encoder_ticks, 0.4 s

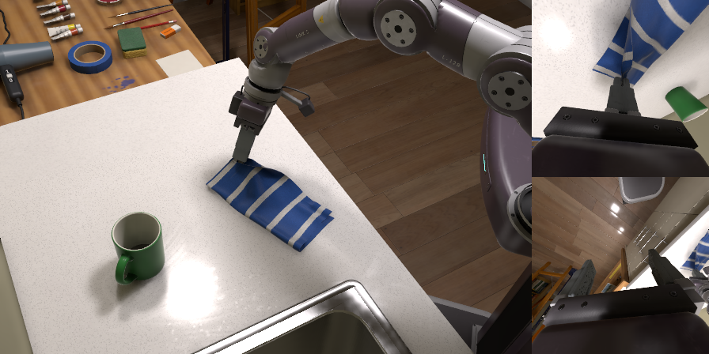R joints 12 0 -1 128 0 53 -12, 327 -244 279, 0 0 -100, 0 100 0, 94. L joints -20 53 20 60 -28 48 40, 575 79 60, 16 31 -94, -3 95 31, 2. Torso joints 807. Camera 352 793 857, 15 -64 -76, -96 -29 5
2181,2049,2040,3499,2048,2652,1915,94,1815,2647,2276,2736,1729,2589,2502,2,807

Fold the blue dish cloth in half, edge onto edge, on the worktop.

2180,2050,2040,3499,2048,2652,1916,94,1797,2675,2280,2716,1701,2586,2543,4,807
